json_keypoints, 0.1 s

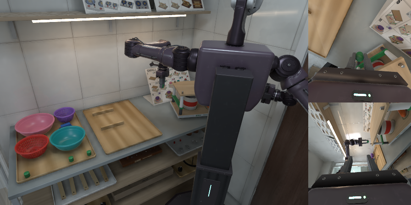R 331 -173 314, 26 97 2, 2 2 -100, 44. L 429 390 224, -1 -1 -100, 96 -28 0, 23. Base. Camera -909 110 823, 85 21 -48, 26 -97 2
{"right": {"points": [300.2, -289.3, 311.2, 330.4, -174.0, 345.9, 331.9, -172.9, 282.0]}, "left": {"points": [429.7, 390.2, 344.4, 449.6, 383.7, 224.3, 408.3, 395.5, 224.5]}, "base": [0.0, 0.0, 0.000]}

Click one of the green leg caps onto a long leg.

{"right": {"points": [300.1, -289.7, 311.2, 330.3, -174.3, 345.9, 331.8, -173.2, 282.0]}, "left": {"points": [475.5, 364.6, 356.3, 485.4, 360.9, 236.3, 466.4, 367.1, 236.2]}, "base": [-0.1, 0.0, 0.000]}
